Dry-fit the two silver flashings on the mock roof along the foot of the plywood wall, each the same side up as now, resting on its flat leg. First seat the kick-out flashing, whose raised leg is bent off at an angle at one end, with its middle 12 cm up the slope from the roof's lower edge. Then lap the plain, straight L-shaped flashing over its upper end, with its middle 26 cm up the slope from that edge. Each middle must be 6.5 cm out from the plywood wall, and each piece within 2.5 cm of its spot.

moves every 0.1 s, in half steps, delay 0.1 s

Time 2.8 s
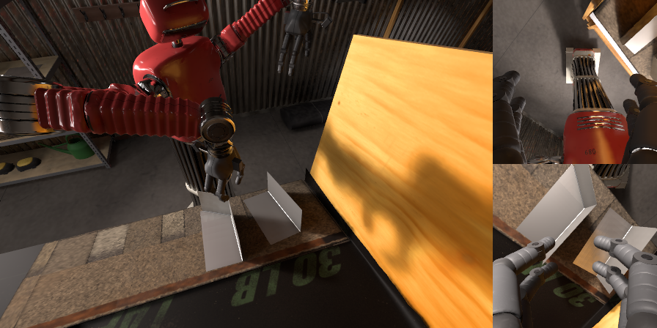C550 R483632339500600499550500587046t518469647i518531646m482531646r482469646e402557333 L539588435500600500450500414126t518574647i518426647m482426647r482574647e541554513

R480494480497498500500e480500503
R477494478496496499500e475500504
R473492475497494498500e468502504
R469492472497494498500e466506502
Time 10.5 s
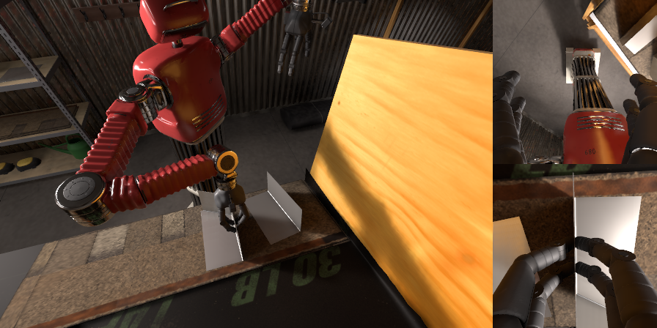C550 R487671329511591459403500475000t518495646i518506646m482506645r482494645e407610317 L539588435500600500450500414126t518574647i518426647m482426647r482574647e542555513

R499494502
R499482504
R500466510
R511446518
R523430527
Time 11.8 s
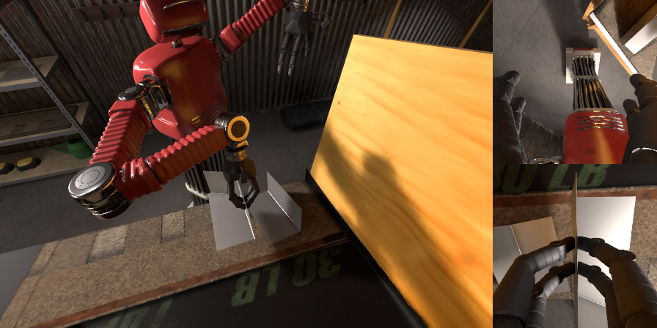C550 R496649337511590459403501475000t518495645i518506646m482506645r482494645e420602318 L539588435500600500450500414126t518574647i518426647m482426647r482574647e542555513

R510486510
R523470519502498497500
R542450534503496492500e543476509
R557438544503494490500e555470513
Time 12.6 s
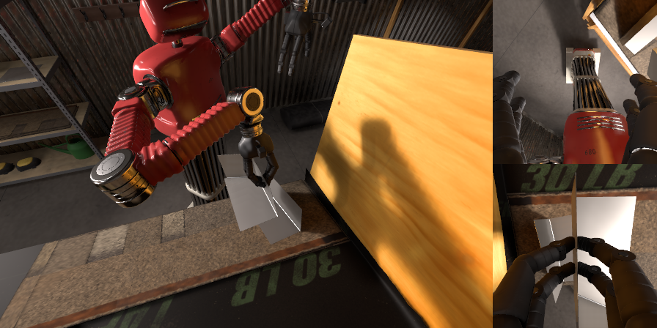C550 R515633350524590463406513469000t518495645i518506646m482506645r482495645e438594323 L539588435500600500450500413126t518574647i518426647m482426647r482574647e541555513

R599480548507488478500
R600488546507488478500
R599492548507488478500
R597494547507488478500
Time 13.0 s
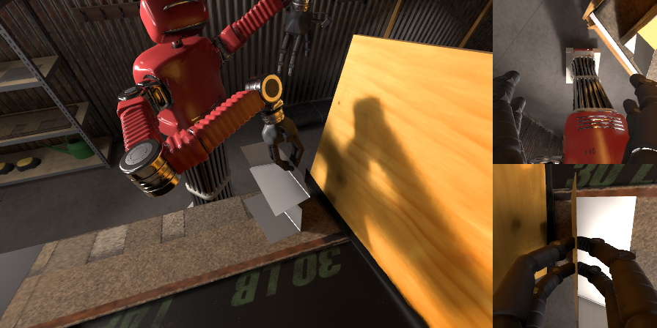C550 R537630360540586470411528463000t518495645i518506646m482506645r482495645e452594329 L539588435500600500450500414126t518574647i518426647m482426647r482574647e541555513

R589508538505488479500
R575528523504490481500
R545556503
R519578484
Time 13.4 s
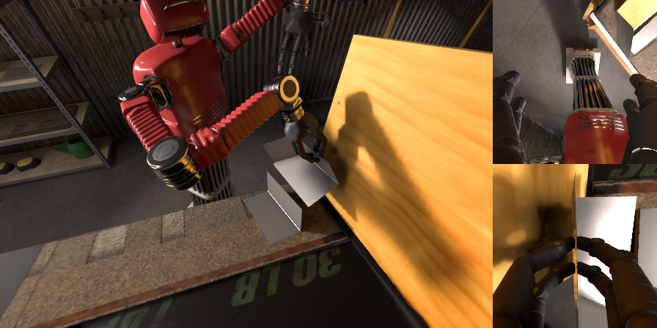C550 R555634367553581476419541458000t518495645i518506646m482506645r482495645e459600333 L540588436500600500450500414126t518574647i518426647m482426647r482574647e541555513

R505588476
R501586476501500498500e485540489
R500564483
R499544487
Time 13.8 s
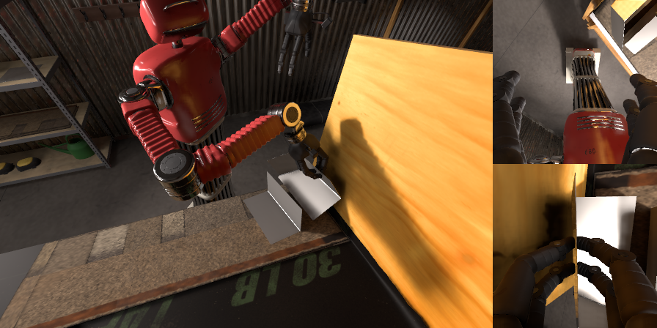C550 R557652363554581476419542458000t518495645i518506646m482506645r482495645e457609331 L540588435500600500450500413126t518574647i518426647m482426647r482574647e541555513

R499520494
hold
Rr500532478
hold
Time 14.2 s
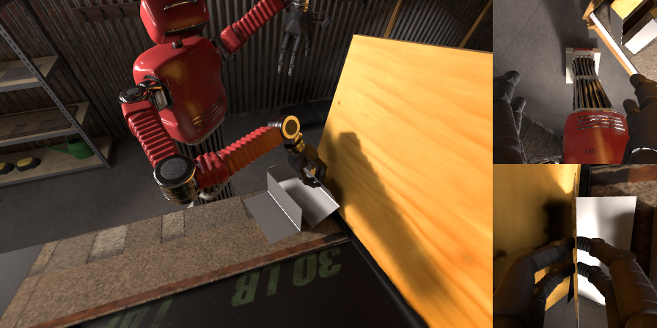C550 R557657361554581477420542458000t518495645i518506646m482506645r482495645e456610330 L539588435500600500450500414126t518574647i518426647m482426647r482574647e541555513

hold
hold
R500512497
R505528494
R515540493
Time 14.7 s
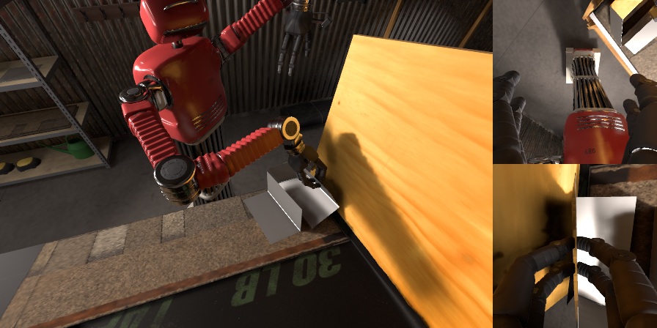C550 R558660361554581477419542458000t518495645i518506646m482506645r482495645e456612331 L539588435500600500450500414126t518574647i518426647m482426647r482574647e541555513

R525540496
R528542499
R528540499
R522534497
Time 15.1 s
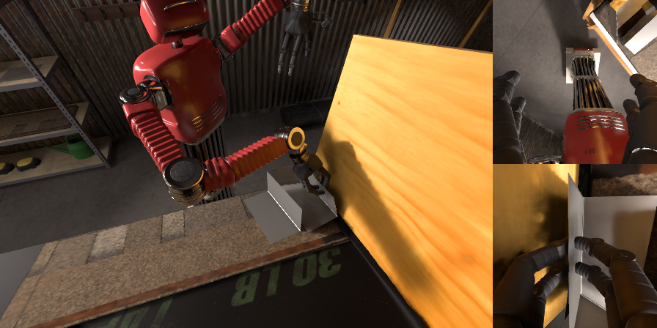C550 R563668360554581476419542458000t518494646i518505645m482505645r482494645e459616333 L540588436500600500450500414126t518574647i518426647m482426647r482574647e541555513

R515526496
R511520498i500468478m500468478
R508518499
R504512498
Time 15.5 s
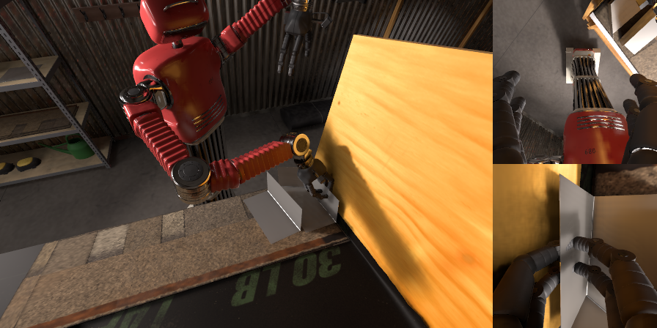C550 R567673359554581476419541458000t518492647i518505645m482505645r482493646e463619336 L539588436500600500450500414126t518574647i518426647m482426647r482574647e541555513

Rt500527483i500469479m500469479r500534476
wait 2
R500502500
hold
R500500500
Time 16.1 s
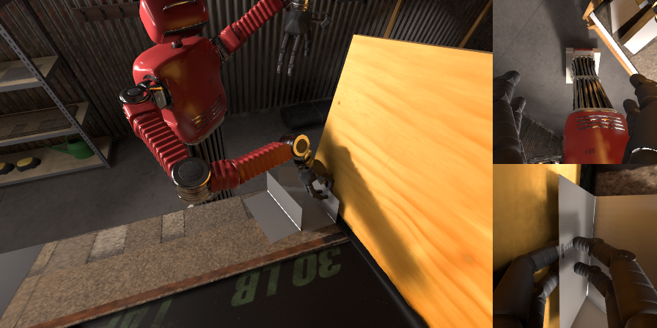C550 R567673359554581476419541458000t518492647i518505645m482505645r482493646e463619336 L539588436500600500450500414126t518574647i518426647m482426647r482574647e541555513

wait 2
R500502500t500514493i500483492m500483492r500519490
Rt500499500i500499500m500499500r500501500
Ri500501500m500501500r500499500
hold
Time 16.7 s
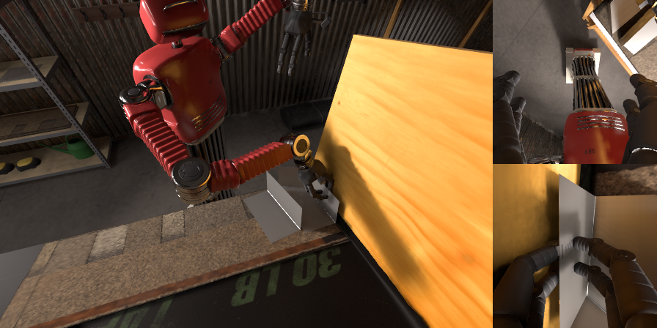C550 R567674359554581476419542458000t518491647i518505645m482506645r482491647e462619335 L539588435500600500450500414126t518574647i518426647m482426647r482574647e541555513

Rt500500499i500501499m500501499r500500499
Ri500501500m500501500
Rt500497499i500503500m500503500r500497499
Ri500503500m500503500
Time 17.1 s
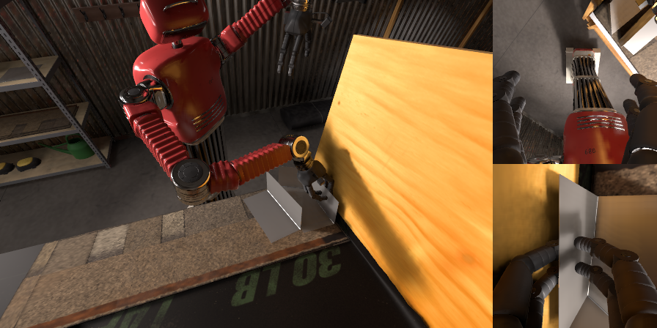C550 R567674359554581477420542458001t518490647i518507645m482507645r482491647e462620335 L539588435500600500450500414126t518574647i518426647m482426647r482574647e541555513

Rt500496500i500503500m500503500r500497500
Ri500501500m500501500r500497500
R501486506t500496501r500497501
R501474508i500499500m500499500r500497501
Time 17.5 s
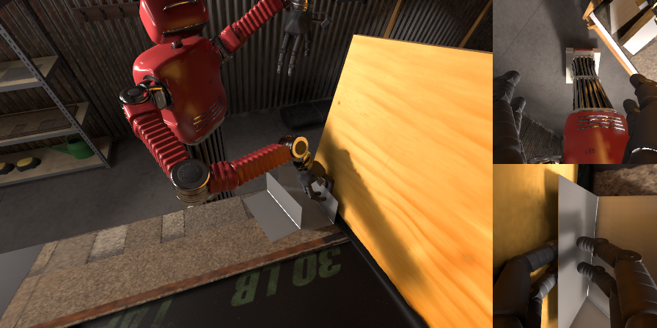C550 R566674359555581477420542458006t518488646i518510645m482510645r482489646e462620335 L539588435500600500450500414126t518574647i518426647m482426647r482574647e541555513

R501462513r500497501
R499456514
R500448517r500497501
R499440519
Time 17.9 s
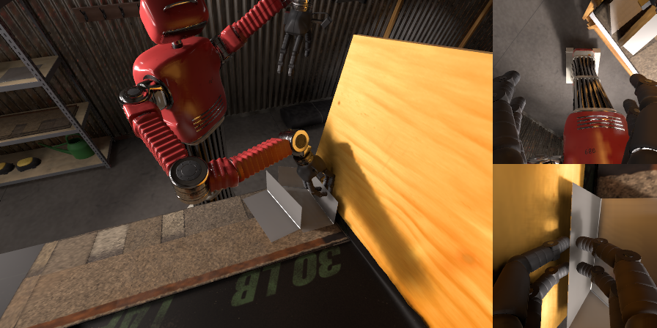C550 R566667361555581477420542458006t518488646i518509645m482509645r482489646e462616335 L539588435500600500450500414126t518574647i518426647m482426647r482574647e541555513

R487440515495500504500t500493500i500505501m500505501r500492501
R463452510486502512500t500489500i500509501m500509501r500487501
R439470502480506520500t500489500i500513501m500513501r500487500
R426482496478506523500t500492500i500513501m500513501e498460496
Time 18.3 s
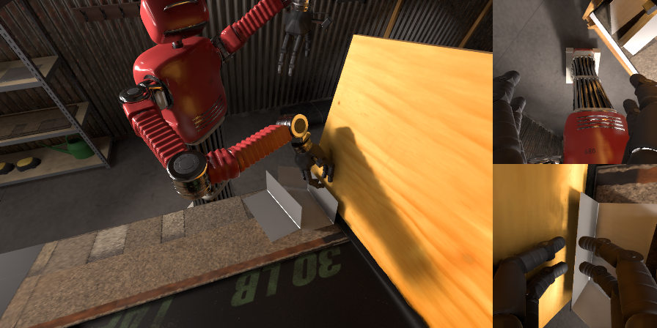C550 R561658363550582471417535456019t518479647i518514646m482515646r482480647e463611335 L540588435500600500450500414126t518574647i518426647m482426647r482574647e541555513

R423488490477506525500t500496500e497468498
R423488490475506527500e498472499 Le500496500
R425492494477506525500
R429492495478506523500
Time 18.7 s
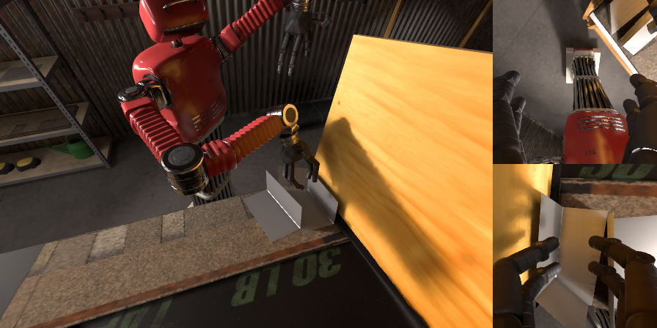C550 R543656360532583454411510456035t518474647i518525647m482525647r482474647e462604334 L539588435500600500450500414126t518574647i518426647m482426647r482574647e542554513

R440492493480506520500i500501500
R458494496485504514500e505476506
R476496499491502508500
R490496500
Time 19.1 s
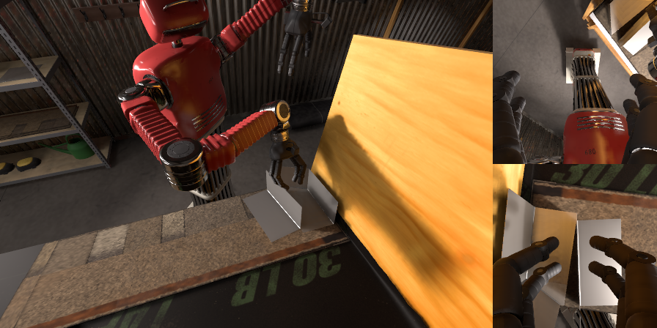C550 R534655359523580444409497458036t518474647i518526647m482525647r482474647e462600334 L539588435500600500450500414126t518574647i518426647m482426647r482574647e541554513

hold
hold
R498510499t500504500i500497500m500496500r500503500
R498526499t500507500i500495500m500495500r500507500
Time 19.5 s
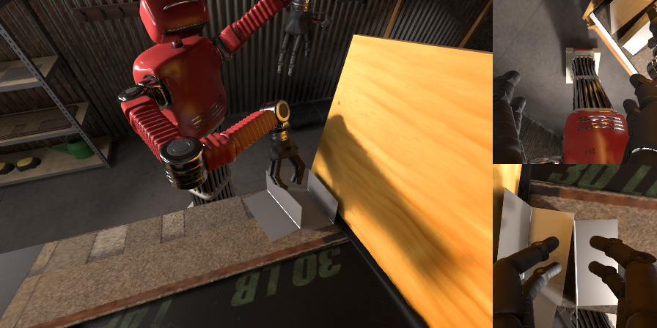C550 R533656358522580444409495459035t518474647i518526647m482525647r482474647e462600335 L539588435500600500450500414126t518574647i518426647m482426647r482574647e541554513

R499548494t500505500m500495500r500510500
R503560490500498500500t500505500i500495500m500495500r500505500
R502562487t500505500i500495500m500495500r500505500
R502554487t500504500i500495500
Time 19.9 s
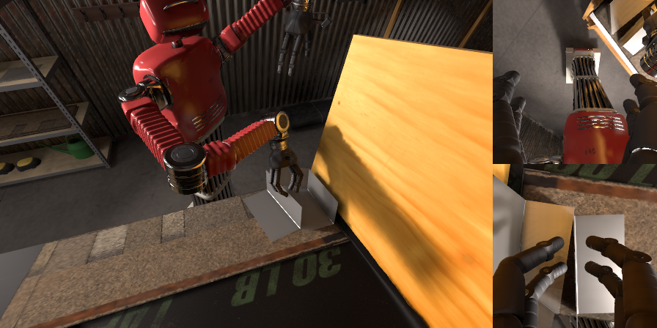C550 R534666357522580444409495458024t518481647i518520647m482520647r482482647e462604334 L539588435500600500450500414126t518574647i518426647m482426647r482574647e541555513

R500538490t500504498i500495498m500494498r500507498
R499528494t500510496i500485494m500485494r500516494
R500512497t500500501i500499500m500499500r500500501
Rt500497502m500503502r500496502
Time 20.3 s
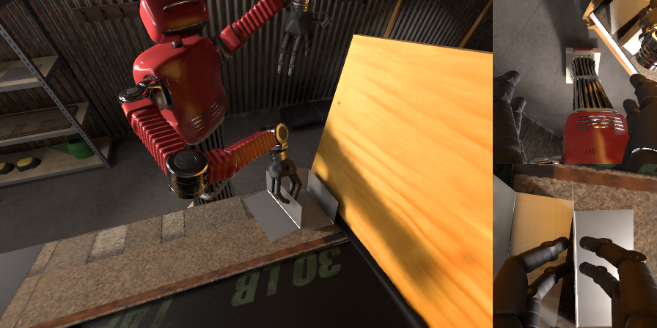C550 R534675355522580444409495458004t518489644i518509643m482509643r482492644e462610334 L539588435500600500450500414126t518574647i518426647m482426647r482574647e541555513

Rr500491503
Rt500501501i500502502m500501502r500500501
Rt500505500i500497501m500496500r500505500
Rt500506500i500496500m500495500r500505500
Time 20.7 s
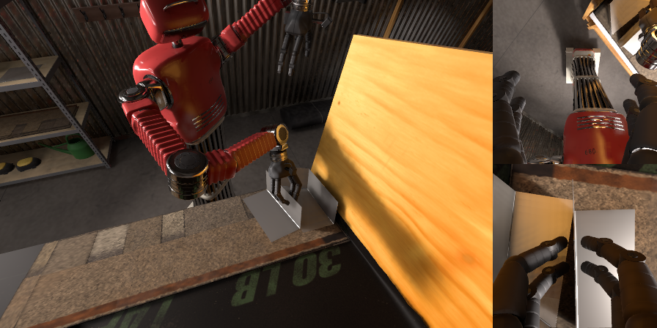C550 R534675355522580444409495458012t518486647i518515647m482514647r482487647e462610334 L539588435500600500450500414126t518574647i518426647m482426647r482574647e541555513

Rt500506500i500494500m500494500r500506500
Rt500506500i500494500m500495500r500505500
Rt500506500i500495500m500495500r500505500
Ri500494500m500495500r500505500
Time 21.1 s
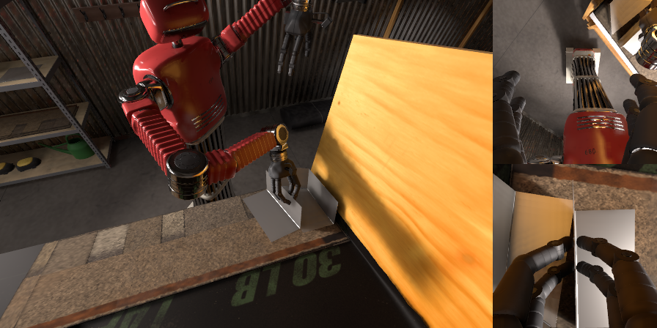C550 R534674355522580444409495458000t518493647i518509647m482508647r482492647e462610334 L539588435500600500450500414126t518574647i518426647m482426647r482574647e541555513

Rt500506497i500492496m500491496r500508496
Rt500515491i500478488m500477487r500522488
Rt500524484i500467477m500466476r500533477
Rt500525484i500465476m500465475r500535475
Ri500466476
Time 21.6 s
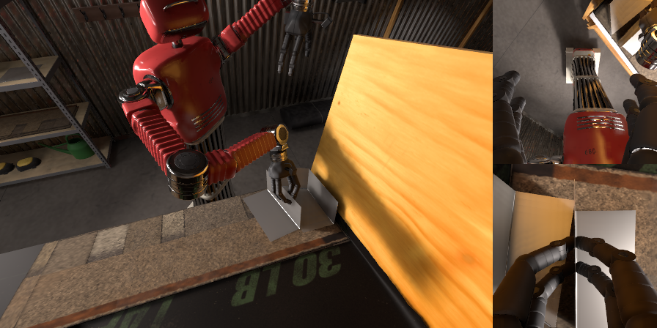C550 R534675354522580444409495458000t518495646i518506646m482506646r482495646e462610334 L540588435500600500450500414126t518574647i518426647m482426647r482574647e541555513

Rr500534476
R499494502
R496484505
R497472508
R496456512
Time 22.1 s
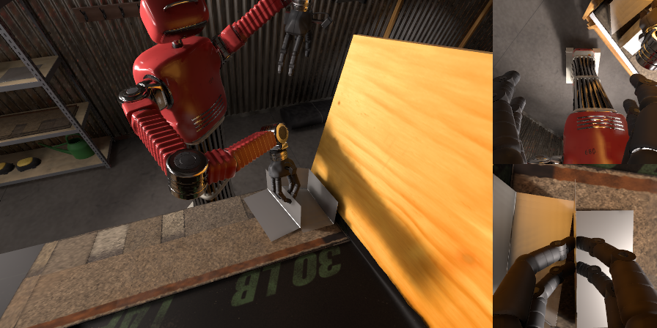C550 R534672355522580444409495458000t518496646i518506646m482506646r482495646e462608334 L540588435500600500450500414126t518574647i518426647m482426647r482574647e541555513

R495446516
R495448514
R495464511
R496480505
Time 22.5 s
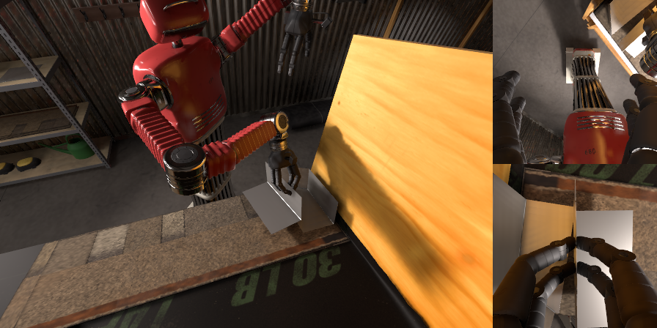C550 R533663358522580444409496458000t518496646i518507646m482506646r482495646e462604334 L539588435500600500450500414126t518574647i518426647m482426647r482574647e541555513

hold
hold
R507490490502500497500
R519480477504498491500
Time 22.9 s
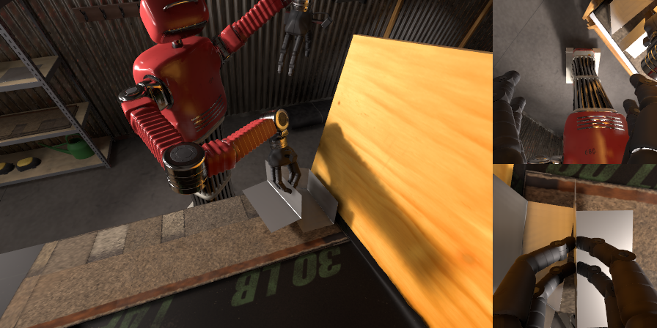C550 R533662358522580444410496458000t518496646i518507646m482506646r482495646e462604334 L539588435500600500450500414126t518574647i518426647m482426647r482574647e541555513

R532470459507496483500
R546464444509496477500e464486478
R554464433510496473500 Le500498500
R559466427510494470500e462504477
